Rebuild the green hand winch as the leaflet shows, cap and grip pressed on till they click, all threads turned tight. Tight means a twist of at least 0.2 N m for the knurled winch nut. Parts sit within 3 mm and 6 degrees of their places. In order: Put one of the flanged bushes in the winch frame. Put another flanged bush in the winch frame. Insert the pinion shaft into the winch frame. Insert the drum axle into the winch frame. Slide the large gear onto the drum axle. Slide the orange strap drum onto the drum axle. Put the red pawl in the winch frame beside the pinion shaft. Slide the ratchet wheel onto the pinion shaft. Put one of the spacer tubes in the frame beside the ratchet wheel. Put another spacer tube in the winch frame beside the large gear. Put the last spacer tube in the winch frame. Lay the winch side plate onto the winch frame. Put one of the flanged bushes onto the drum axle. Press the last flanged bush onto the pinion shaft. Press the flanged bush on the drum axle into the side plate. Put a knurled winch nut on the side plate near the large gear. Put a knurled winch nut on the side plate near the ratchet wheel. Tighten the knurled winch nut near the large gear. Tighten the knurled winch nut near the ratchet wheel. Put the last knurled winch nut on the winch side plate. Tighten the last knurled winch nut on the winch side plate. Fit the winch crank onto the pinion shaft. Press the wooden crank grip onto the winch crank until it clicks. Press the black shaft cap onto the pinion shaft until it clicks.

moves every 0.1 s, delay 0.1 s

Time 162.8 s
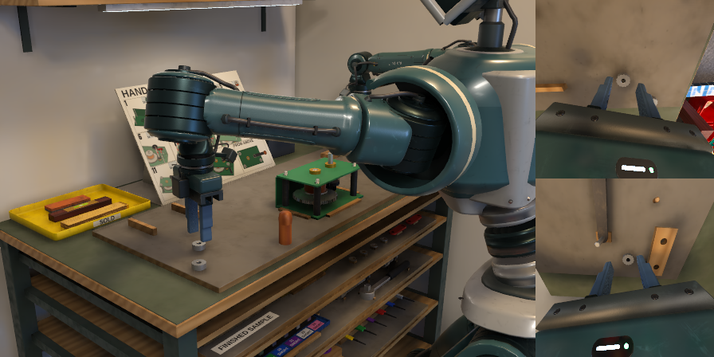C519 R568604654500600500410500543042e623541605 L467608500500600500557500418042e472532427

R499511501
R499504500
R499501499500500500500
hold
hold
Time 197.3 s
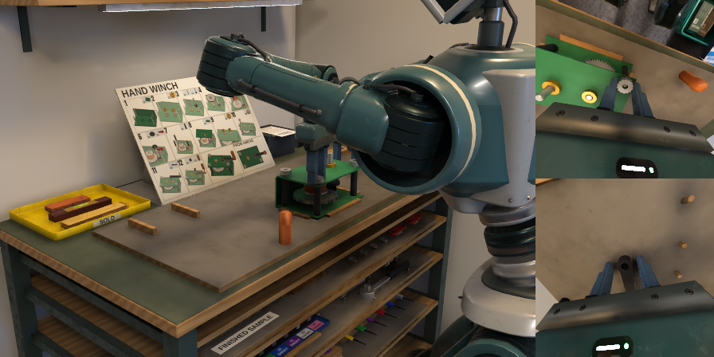C519 R553614618499600499423500563041e625542605 L527595540500600500443500418026e484526480

L500500498499501500508
hold
R500500500
L500500501
hold
R500498500 L500497500
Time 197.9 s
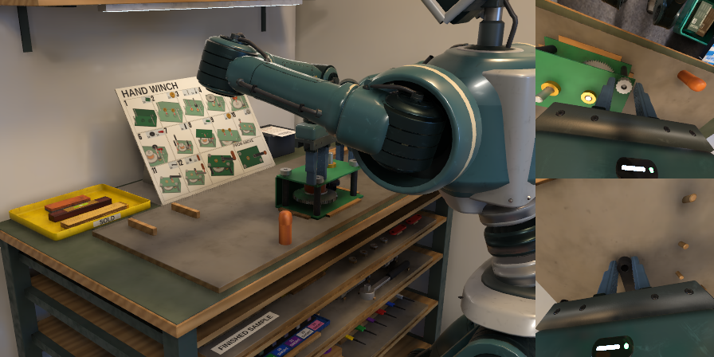C519 R553615618499600499423500564024e625542605 L527595540500600500442499418034e484526481

R499485498 L500486499
R497469493 L497475495501499501500
R493460479 L488481481504493506500e495480479
R488458465501500500500 L478493467507487512509e492477468
R486461456 L473502458508484516500
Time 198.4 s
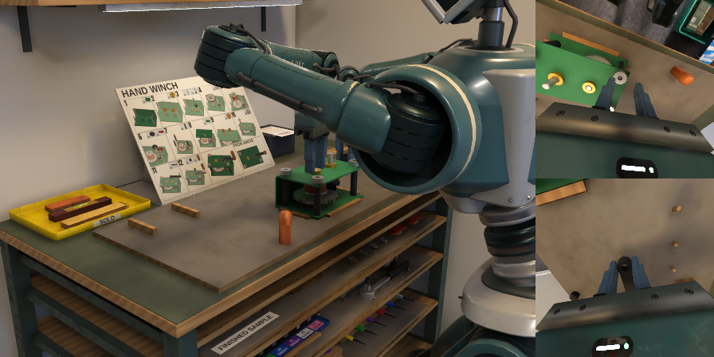C519 R551601612499600499423500564024e625536604 L523587535493600504448499414034e482518472

R485466453 L471507454508482518500
R484473450500500499500 L470509453507482518500
R483477448e475483496 L472509455505483517500
R482482446500501499500e470482494 L481511468503488512500
R483487447e469486493 L490512484502494507500
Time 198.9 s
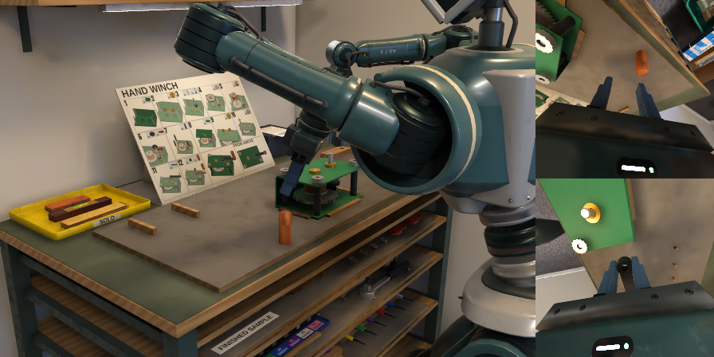C519 R542585584500600500424500564024e613527602 L508592510459591509478500402043e479513458

R487497461e475493494 L496508494500497503500
R493504478500500500500 L499502498
R498504491
hold
hold
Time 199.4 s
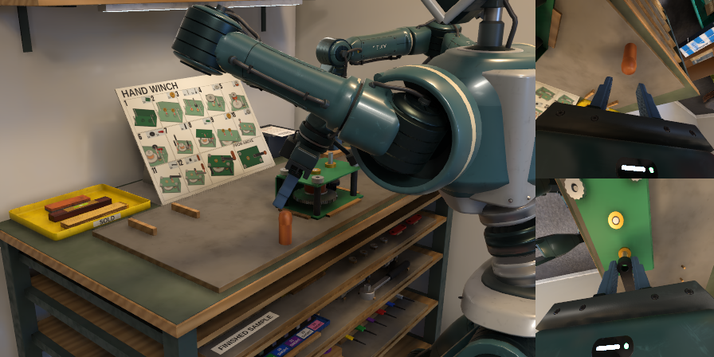C519 R538585569500600500424500565024e605526601 L506594508455589508482500402043e479514458

hold
R499503500501499500500
R499505500
R500505500500499500500
R500503500
R500503500
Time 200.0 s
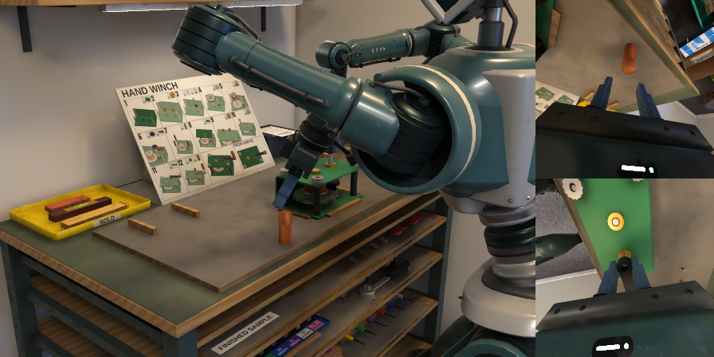C519 R537587569500600500423500564024e605527601 L506594508455589508482500402043e479514458

R500503500
hold
hold
hold
L502506499
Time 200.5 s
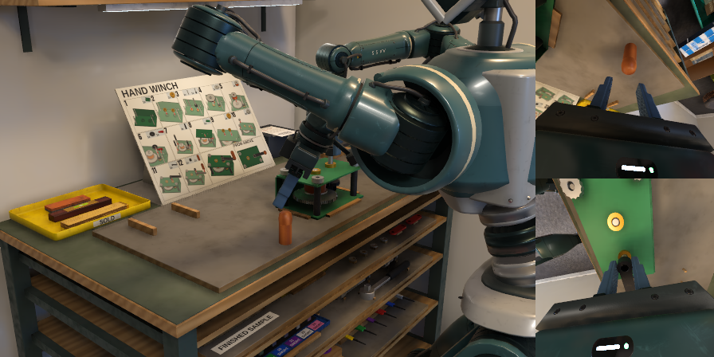C519 R537588569500600500423500564024e605527601 L506594508455589508482500402043e479514458

R500500500 L503512498
R500505500 L502520499
R501510500 L501526500500501500500
R501511500 L500523500
R500510500 L500514499e501506507
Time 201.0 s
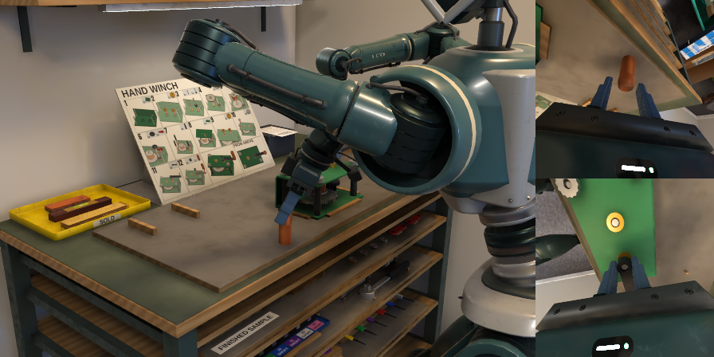C519 R537591569500600500423500564024e605529601 L507605507455589508481500402043e477521464

R500507500 L500507500
R500504500500500500510 L500504500500500500460
R500503500500500499509 L500502500500500500460
L500500500500500500460
hold
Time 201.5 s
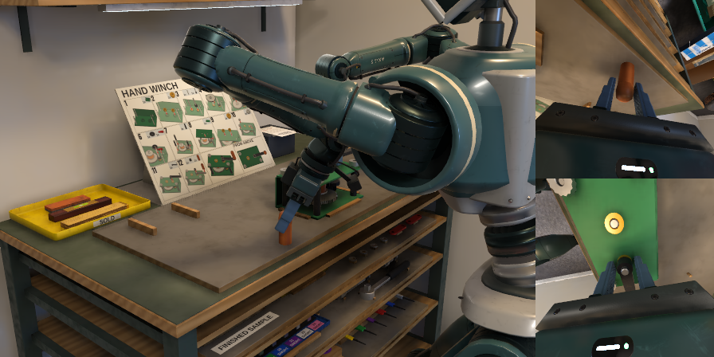C519 R537594569500600500423500564033e604530601 L507607507455589508481500402027e478521465

hold
hold
R500497501 L501498501
R501484501 L503486505500502500500
R504469503500499501500 L506472512500505500500
R515462509500493501500 L513466527500513499500
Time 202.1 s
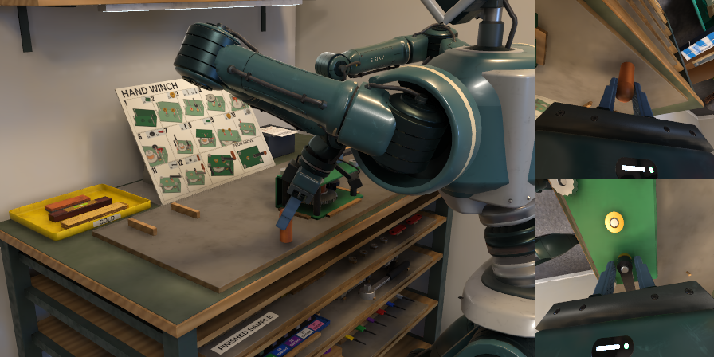C519 R538589569500600500423500564033e606527601 L508603509456589509479500402026e479518464

R528463517500486500505 L521466542500521499500
R540476526500479500500e547497504 L526466548500525500500
R548492531500474499500e556508504 L527467549500525500500
R551504532500473499500e559517501 L527468550500525499500
R550513532500473500500e559522496 L527470550499526499500
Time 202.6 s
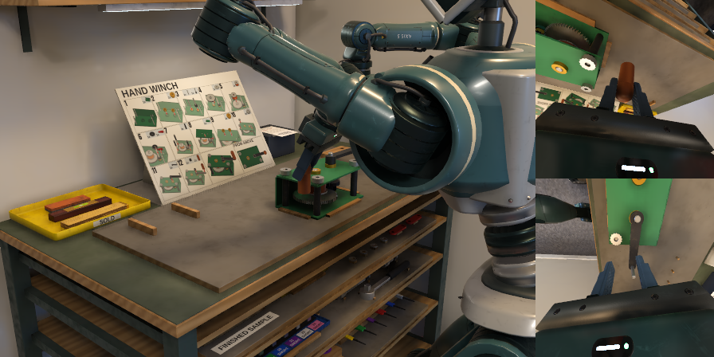C519 R558576582499600501406499533038e633529602 L521584532464590526442500419026e487509473

R547522530500475500500e555522491 L528473551500526499500
R545528529500477499500 L529477552500526500500
R542533527500478499500 L530482554500528500500
R541537526500479500500 L531487555499530501500
R539540525500479500500 L531491555499530501500
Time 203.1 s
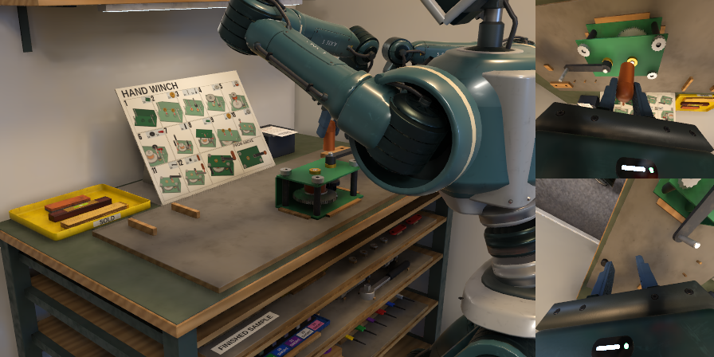C519 R583591598499600500401499489038e660541595 L537571561482591538409499458026e497512488

R535539522500481500500 L532494555499530501500
R522532513500488499500 L531496555500530501500
R509522506 L530499551500528501500
R502511502 L521504536500520501500
R500503500 L512508521500512501500
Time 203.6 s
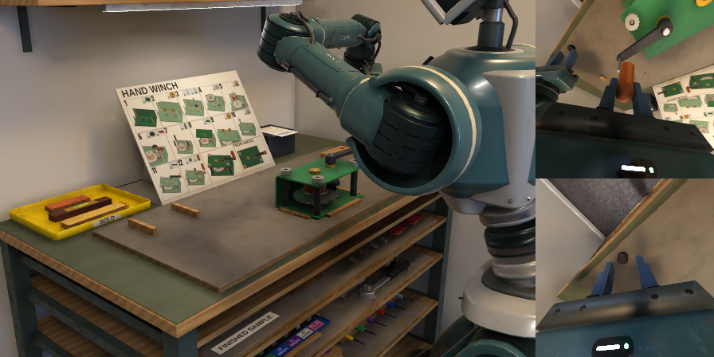C519 R596608606500600500406500467038e668545590 L555568589502591540401498511026e513522505

L505506509
hold
L499501500500500500500
hold
hold
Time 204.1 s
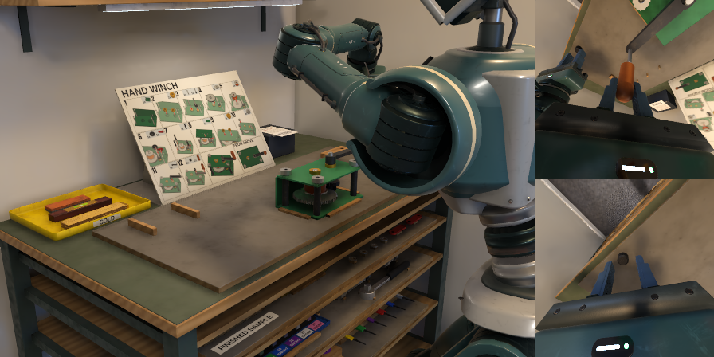C519 R595608606500600500406500467038e668545590 L557570593505591540402497518026e515524507

L499499495
L498499492
L498500495
L499502500
L500504502
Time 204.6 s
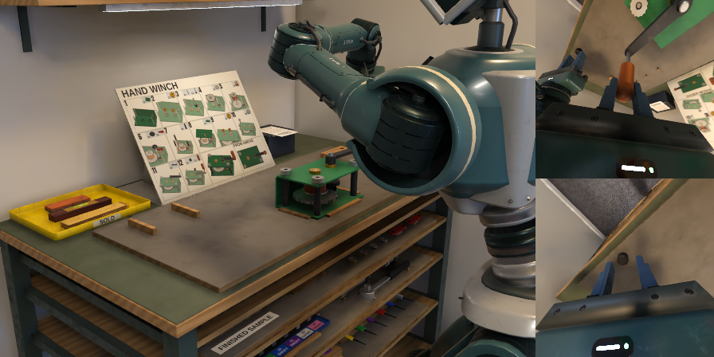C519 R595608606500600500406500467038e668545590 L556570591505591540402497518026e513523506

L500504502
L500504501
L500505501
L500504500
hold
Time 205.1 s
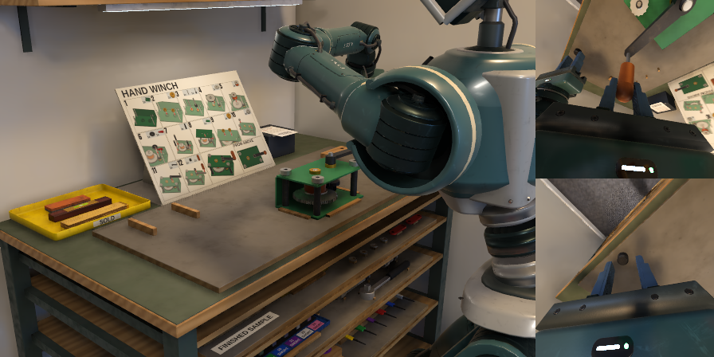C519 R595608606500600500406500467038e668545590 L556573592505591540402497518026e513524506

hold
L499509499
L499518499
L499518499
L500512499
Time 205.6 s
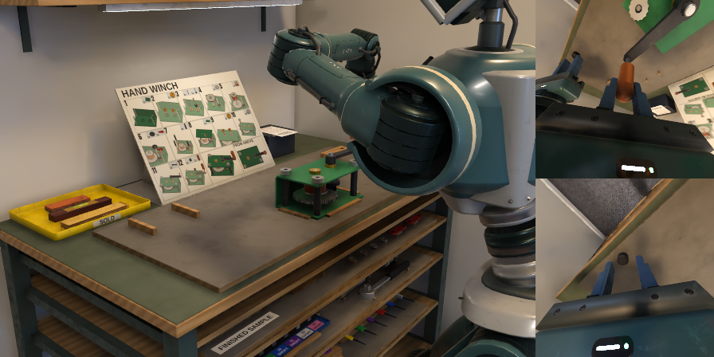C519 R595608606500600500406500467038e668545590 L556578592505591540402497518026e512527507

L500507499
L500505500
L500505500
L500506500
L500507500
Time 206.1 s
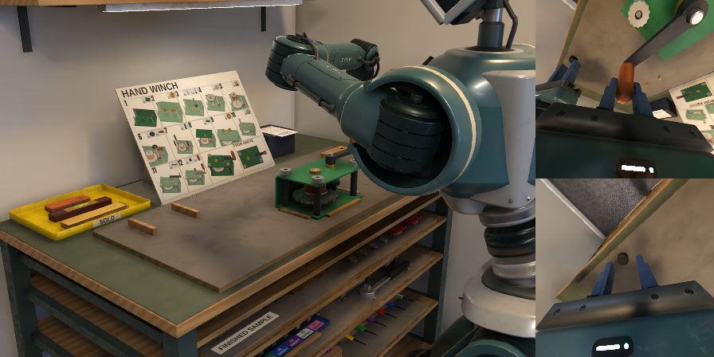C519 R595608606500600500406500467038e668545590 L556581592505591540402497518026e511528507

L500509500
L500511500
L499512499
L499511499499500500500
hold
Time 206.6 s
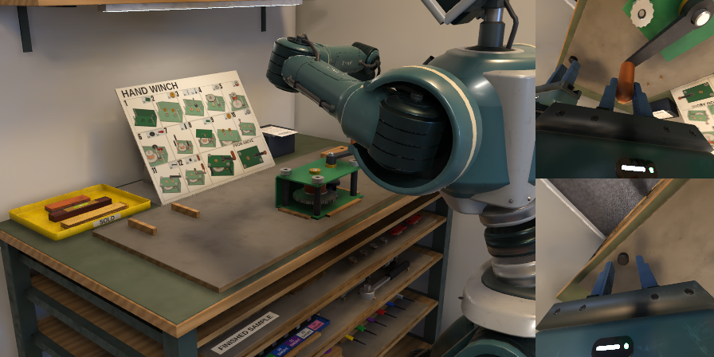C519 R596608606500600500406500467038e668545590 L556583592505591542402497518026e512529507

hold
R501507502
R502513503
R501514503
R500512502 L497508498
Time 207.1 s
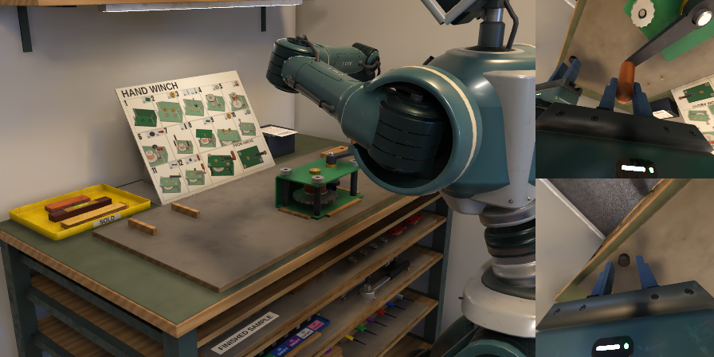C519 R596611606500600500406500467038e668545590 L557583592505591542402497519026e512529507

R500508501 L497504497
R500504500500500500462 L497499497498500500510
L497499498498500501509
L497500499
hold
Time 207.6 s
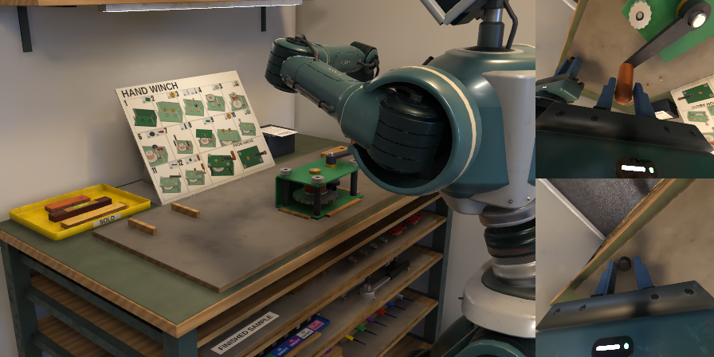C519 R596614606500600500406500467022e668546590 L556583592505591540402497519035e511529507

hold
hold
R500498500 L500497500
R499485500 L499483498
R497470499 L497469493
